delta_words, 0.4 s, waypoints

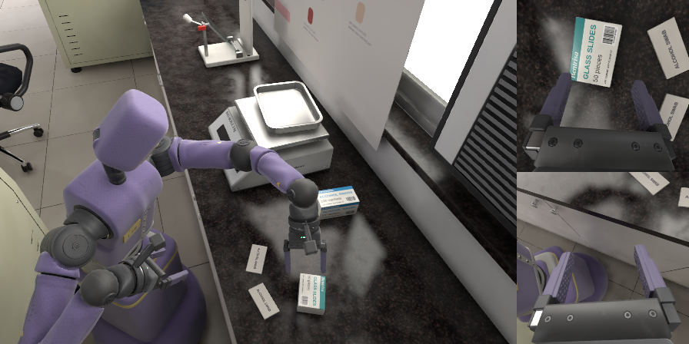R -190 720 423, 52 59 62, 73 7 -68, 68. L 111 748 434, 7 86 -51, -99 12 8, 68. Camera 819, 0 71 70, 100 0 0

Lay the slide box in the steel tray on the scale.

R right 0 L right 18 down 19 near 16 tipaway 0
